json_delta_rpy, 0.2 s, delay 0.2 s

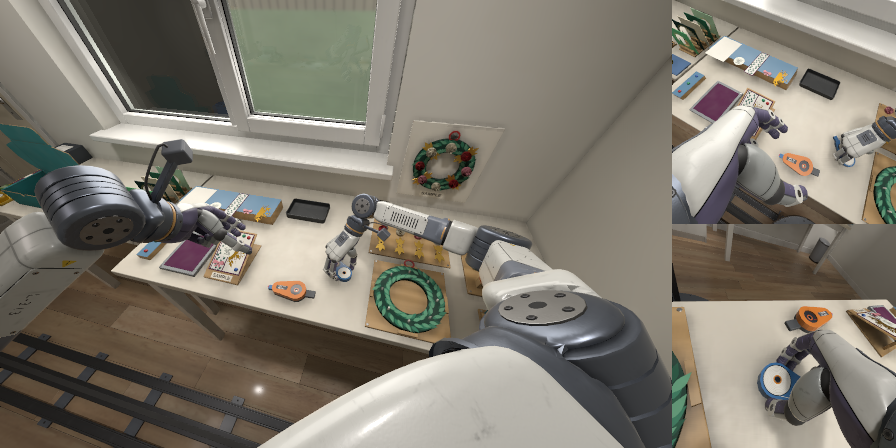R 450 -241 777, -17 0 -98, -3 100 0, 45, tips 15 16 124, 24 76 125, 6 74 125, -10 42 56, -22 42 51. L 470 -9 1048, -22 -57 -79, -95 -5 30, 76, tips 15 -1 124, 24 -92 125, 6 -92 125, -10 -40 66, -21 -39 59. Base. Head -28 46. Camera 121 -39 1391, 61 -33 -72, -47 -88 0

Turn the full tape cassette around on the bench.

{"right": {"position": {"x": 0.0, "y": -0.2, "z": 1.4}, "grip": 0.74, "thumb": {"thumb_x": -0.1, "thumb_y": -6.9, "thumb_z": 0.0}, "index": {"index_x": 0.0, "index_y": 7.7, "index_z": 0.0}, "middle": {"middle_x": 0.0, "middle_y": 8.5, "middle_z": 0.0}, "ring": {"ring_x": 0.1, "ring_y": -2.0, "ring_z": 4.5}, "little": {"little_x": -0.7, "little_y": -0.8, "little_z": 2.8}}, "left": {"position": {"x": -1.8, "y": -18.4, "z": -52.3}, "rotation": {"roll": 5.0, "pitch": -5.0, "yaw": -6.5}}}
